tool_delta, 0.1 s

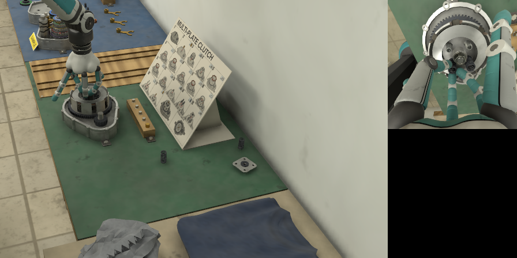R -304 939 1500, 0 100 0, 76 0 -65, 15, tips 0 -15 145, 100 -33 140, 9 13 146, -9 12 146, -98 -32 142. Base. Camera 1859, 3 58 81, 100 -6 0

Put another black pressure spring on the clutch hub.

R499499500500500500485t500502500i500500500m499499499r501499500l499500500
